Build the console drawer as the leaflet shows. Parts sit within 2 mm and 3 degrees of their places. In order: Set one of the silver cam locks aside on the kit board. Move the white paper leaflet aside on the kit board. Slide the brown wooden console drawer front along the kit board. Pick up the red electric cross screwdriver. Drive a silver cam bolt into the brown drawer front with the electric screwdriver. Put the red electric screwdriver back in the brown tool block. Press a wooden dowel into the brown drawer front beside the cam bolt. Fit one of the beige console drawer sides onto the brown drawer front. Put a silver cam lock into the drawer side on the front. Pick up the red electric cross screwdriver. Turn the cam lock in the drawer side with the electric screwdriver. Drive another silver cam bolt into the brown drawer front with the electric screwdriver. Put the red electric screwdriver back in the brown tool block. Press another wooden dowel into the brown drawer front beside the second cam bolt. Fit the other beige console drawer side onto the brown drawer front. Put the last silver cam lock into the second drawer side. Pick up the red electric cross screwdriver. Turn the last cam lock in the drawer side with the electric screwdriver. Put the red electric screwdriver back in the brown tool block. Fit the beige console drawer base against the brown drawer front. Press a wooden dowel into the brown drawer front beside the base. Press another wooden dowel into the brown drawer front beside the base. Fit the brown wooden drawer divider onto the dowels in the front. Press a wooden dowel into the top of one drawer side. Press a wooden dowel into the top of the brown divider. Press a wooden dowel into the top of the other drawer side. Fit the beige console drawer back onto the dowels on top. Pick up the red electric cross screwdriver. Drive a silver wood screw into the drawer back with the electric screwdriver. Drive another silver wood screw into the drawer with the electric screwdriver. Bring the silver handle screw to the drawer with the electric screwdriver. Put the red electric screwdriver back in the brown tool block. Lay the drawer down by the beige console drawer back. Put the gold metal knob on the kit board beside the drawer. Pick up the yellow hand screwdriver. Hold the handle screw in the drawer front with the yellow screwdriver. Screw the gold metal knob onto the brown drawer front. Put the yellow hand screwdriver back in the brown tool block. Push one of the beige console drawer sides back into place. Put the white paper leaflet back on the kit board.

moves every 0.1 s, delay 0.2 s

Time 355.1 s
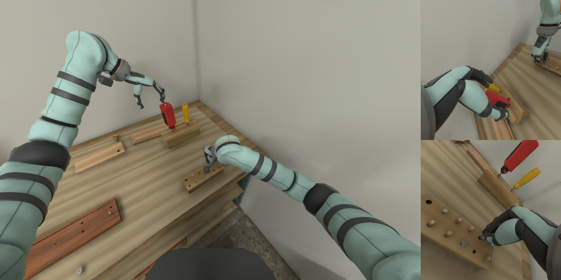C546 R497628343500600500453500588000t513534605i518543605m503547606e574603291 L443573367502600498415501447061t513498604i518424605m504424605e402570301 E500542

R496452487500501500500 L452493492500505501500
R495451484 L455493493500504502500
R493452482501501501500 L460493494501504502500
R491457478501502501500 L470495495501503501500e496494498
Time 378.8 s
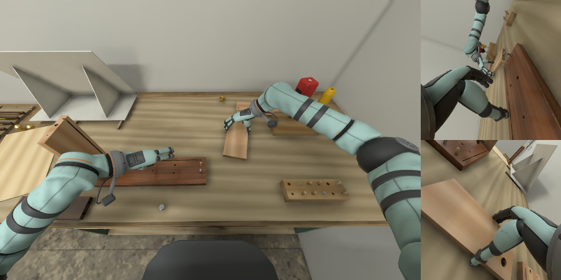C552 R527615353499600500401499517081t512491604i518584605m503585605e595572294 L458604313518585550410535474061t513498604i518424605m504424605e380601240 E500542

hold
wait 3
R500499499
R499499499
hold
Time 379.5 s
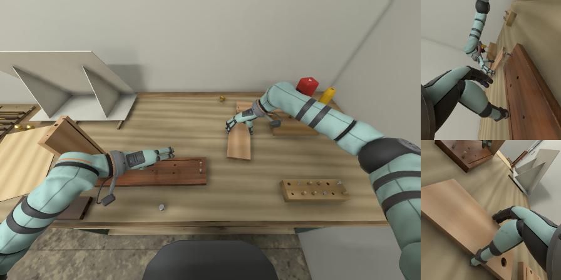C552 R528616353499600500401499515081t512491604i518584605m503585605e596572294 L458604313518585550410535474061t513498604i518424605m504424605e381601240 E500542

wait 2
Rt501516503i499490502m500495500
Rt500499500i500499500m500499500
Ri500501500m500501500
Rt500499500i500501500m500502500
Rt500499500i500502500m500503500
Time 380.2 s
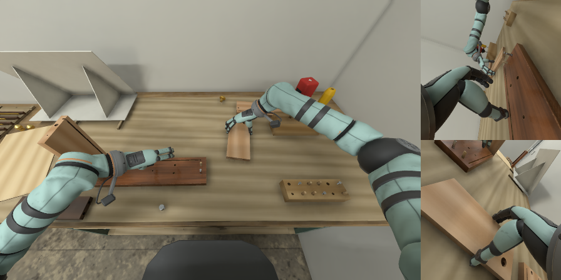C552 R527616353499600500401499515081t512490603i518585605m503585605e595572294 L458604313518585550410535474061t513498604i518424605m504424605e381601240 E500542

Ri500502500m500503500
Rt500496498i500506498m500506499
Rt501497499i500504498
Rt501498499
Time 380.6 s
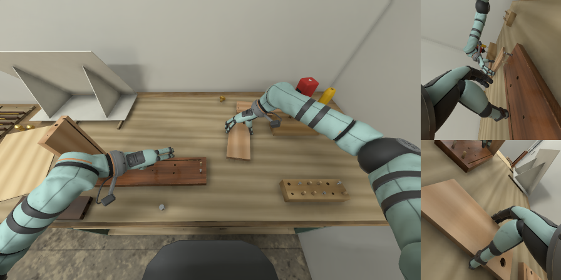C552 R527616353499600500401499515081t512488603i518588605m503588605e595572294 L458604313518585550410535474061t513498604i518424605m504424605e381601240 E500542

Rt501500500m500501499
Rt500501500
hold
hold
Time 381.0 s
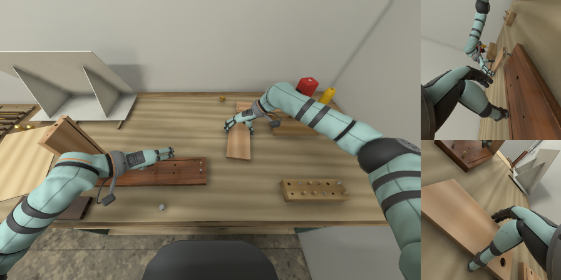C552 R527616353499600500401499515081t513486602i518592603m503593604e595572294 L458604313518585550410535474061t513498604i518424605m504424605e381601240 E500542

hold
R501489499500500499500
R501480499
R500474499
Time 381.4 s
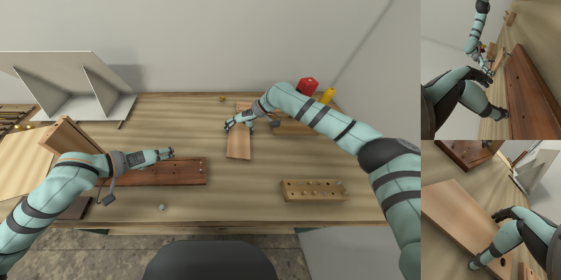C552 R527616353499600500401499515081t513486602i518592603m503593604e595572294 L458604313518585550410535474061t513498604i518424605m504424605e381601240 E500542

R500473499
R500482499
hold
hold
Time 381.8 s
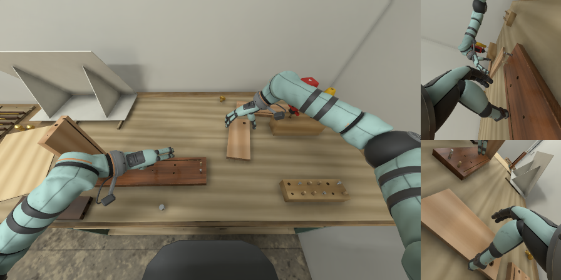C552 R527606353500600500401500515081t513486602i518592603m503593604e596566295 L459604313518585550410535474061t513498604i518424605m504424605e381601240 E500542

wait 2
Rt500501500i500499500
Rt500502501i500498501m500499501
Rt500503501m500498501
Rt500502501i500498501m500497501
Rm500498501
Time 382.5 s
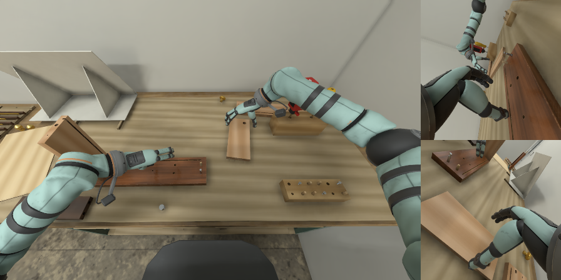C552 R527605353500600500401500515081t513487602i518591603m503592604e596566295 L459604313518585550410535474061t513498604i518424605m504424605e381601240 E500542

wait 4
Lt500504500i500494499m500498500
Lt500515498i500483495m500488498
Lt499525492i500473489m500479494
Lt499527487i500473486m500472488
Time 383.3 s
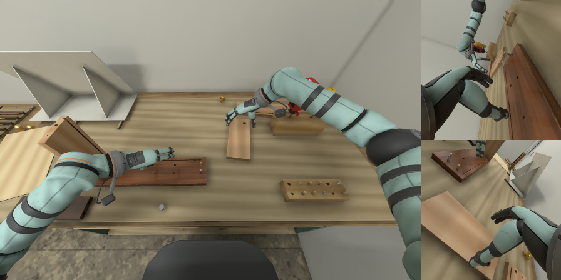C552 R527605353500600500401500515081t513489603i518589604m503590605e596566295 L458604313518585550410535474063t513499604i518423605m504423605e381601240 E500542

Lt498519488
Lt500510491m500485490
Lt501504495i500497497m500493495
hold
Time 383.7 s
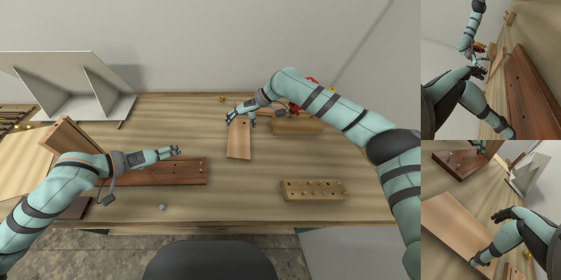C552 R527605353500600500401500515081t513489603i518589604m503590605e596566295 L458604313518585550410535474081t511528593i518392591m503395595e381601240 E500542

hold
hold
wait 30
R490491498500503500500 L500485500499500500500
R479482498500507500500 L499471502498500501500
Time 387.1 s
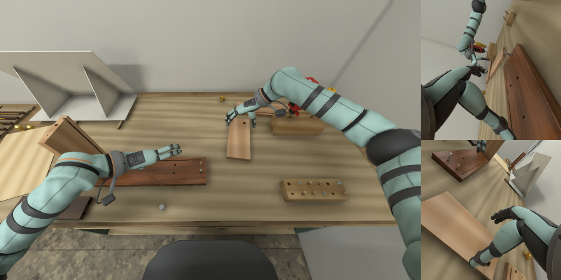C552 R527605353500600500401500515081t513489603i518589604m503590605e596566295 L458604313518585550410535474081t513531589i518390589m503390591e381601240 E500542

R470476498500510500500 L498461503497501501500
R464472498500512500500e484480512 L498454503496501501500e487462533
R464471498500512500500 L497450503496501501500e489457533
R467474497501511501500 L498449504496501501500e491454530
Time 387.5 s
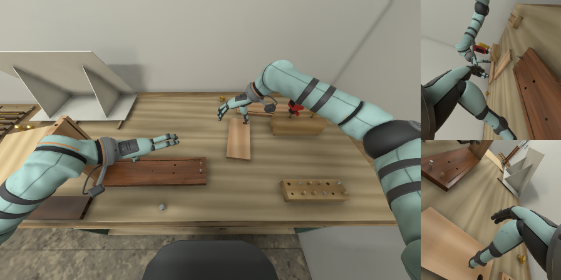C552 R515596352501600499404501529081t513489603i518589604m503590605e591559299 L458588314517587546409532473081t513531589i518390589m503390591e375588252 E500542

R475480498501509501500 L498448504496500502500e494453527
R484485498500506500500 L498449504496500502500
R493492498 L498449505495501502500
L496449506495501502500
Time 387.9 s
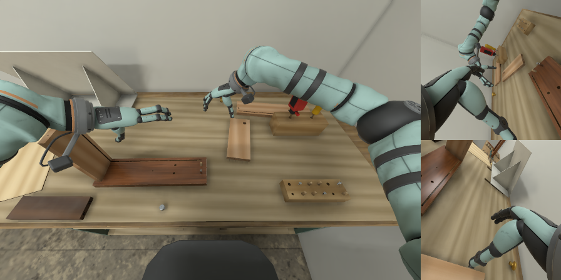C552 R504588352500600500409500541081t513489603i518589604m503590605e586554302 L457569316515590541408528472081t513531589i518390589m503390591e372572261 E500542

R501498499 L495450507494500502500e507462518
L493451509492500503500e511464520
L489451511490499504500e513463519
L486455512488498505500
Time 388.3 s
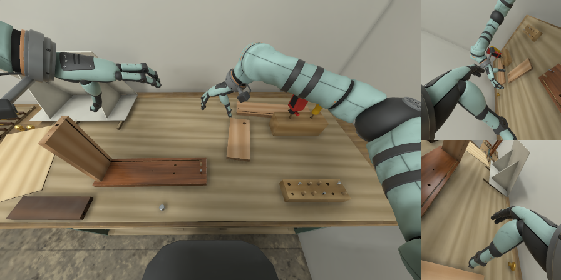C552 R503587352501600500409501542081t513489603i518589604m503590605e584552303 L454548319512594532407522470081t513531589i518390589m503390591e373552269 E500542

L482470513487497505500
L480489512488497505500
L482514509490497504500
L487535505493497502500
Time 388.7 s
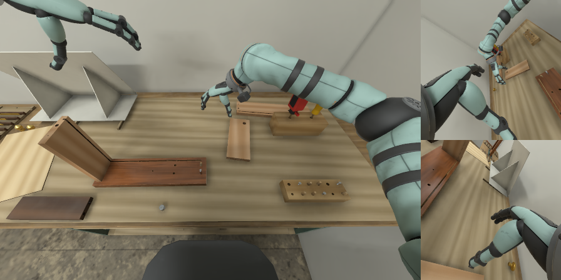C552 R503587352500600500409501542081t513489603i518589604m503590605e584552303 L446533324504599513407509464081t513531589i518390589m503390591e378537275 E500542

L490545501496497501500
L492547499497498501500
L494544499498498501500
L495539500498498501500
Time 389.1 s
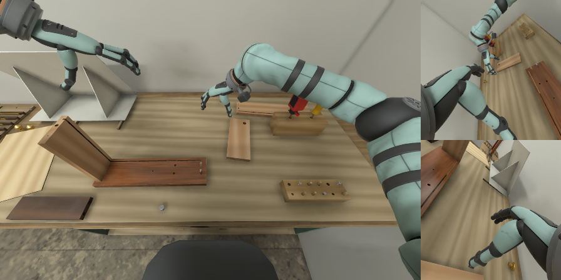C552 R503587352500600500409501542081t513489603i518589604m503590605e585552303 L440549326501600503409502460081t513531589i518390589m503390591e376541272 E500542

L497530499
L498520499499500500500
L499509499
hold
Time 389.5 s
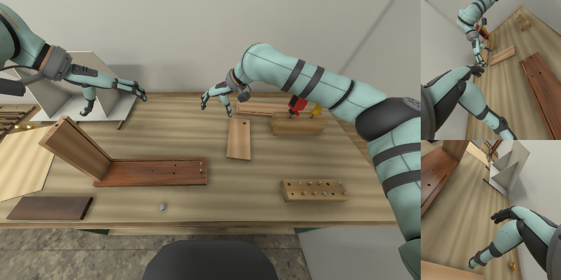C552 R503587352500600500409501542081t513489603i518589604m503590605e585552303 L438565326500600501409501458081t513531589i518390589m503390591e373549268 E500542

hold
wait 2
L501499499 B500499500
B500491500
B500477500
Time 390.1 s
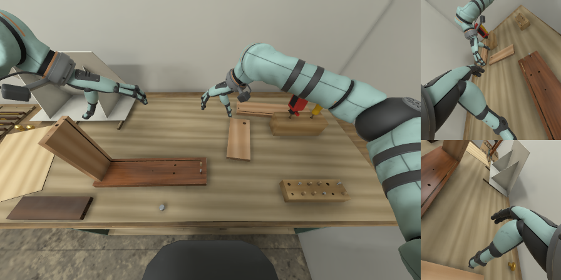C552 R503587352500600500409501542081t513489603i518589604m503590605e585552303 L438567327501600500409501458081t513531589i518390589m503390591e372550267 E500542

B500462500
B499451500
B499445501
B500444501
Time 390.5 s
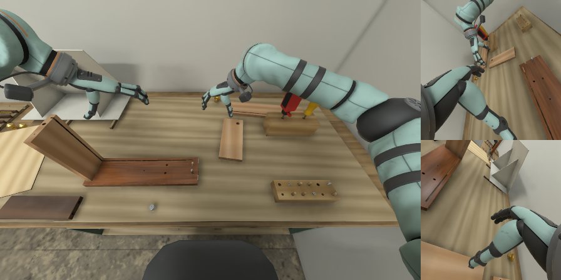C552 R504587352501600500409501542081t513489603i518589604m503590605e587552302 L439567327501600500409501458081t513531589i518390589m503390591e374550268 E500542

B500448500
B499456500
B500468500
B500483500
